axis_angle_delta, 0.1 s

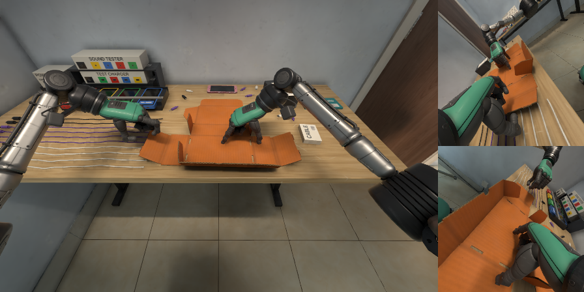R 600 -71 813, 1 -2 -100, 2 100 -2, 71, tips 15 -11 122, 15 105 124, 6 43 74, -10 40 66, -22 39 60. L 574 221 849, 4 -22 -98, -14 96 -22, 30, tips 15 -16 107, 16 -79 108, 6 -43 74, -10 -40 66, -21 -39 60. Base. Head 0 31. Camera 193 0 1197, 71 0 -71, 0 -100 0

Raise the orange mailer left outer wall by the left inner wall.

right position: -0.2 -0.3 -1.3; rotation: -0.94 0.27 0.18 2.9; gripper: 5.6; thumb: 0.0 0.0 0.1; index: 0.5 -1.4 0.4; middle: 0.0 0.0 -0.1; ring: 0.0 0.0 0.0; little: 0.0 0.0 -0.1
left position: 0.1 0.0 -0.1; rotation: 0.66 0.75 -0.10 0.2; gripper: 3.1; thumb: 0.0 0.0 0.0; index: 0.0 0.0 0.0; middle: 0.0 0.0 0.0; ring: 0.0 0.0 0.0; little: 0.0 0.1 -0.1
